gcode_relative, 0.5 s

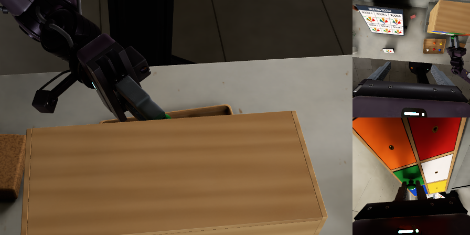R 592 -26 210, 86 50 14, 0 27 -96, 23. L 500 245 483, 0 0 -100, 0 -100 0, 110. Camera 1000 -68 754, -60 10 -79, 11 99 4

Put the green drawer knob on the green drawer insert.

T1 G91 G1 X4.2 Y-0.8 Z0.3 A0.0 B0.0 C0.0 S38.5
T2 G91 G1 X-0.5 Y0.1 Z0.1
